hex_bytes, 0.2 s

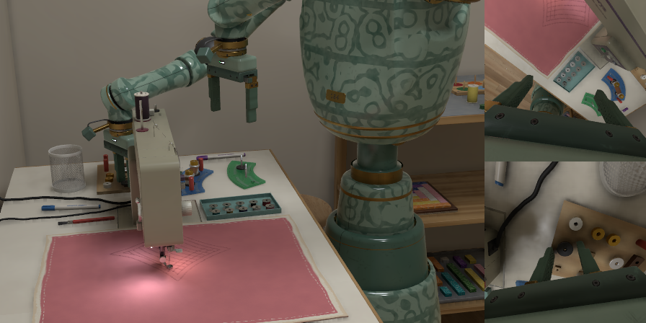R -296 671 1814, 1 100 1, -64 0 76, 41. L -29 444 1605, 0 100 0, -63 0 78, 110. Base. Camera 696, -1 33 94, 100 2 0

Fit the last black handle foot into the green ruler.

8058027FD800800800C8A800800800800800800000800800800
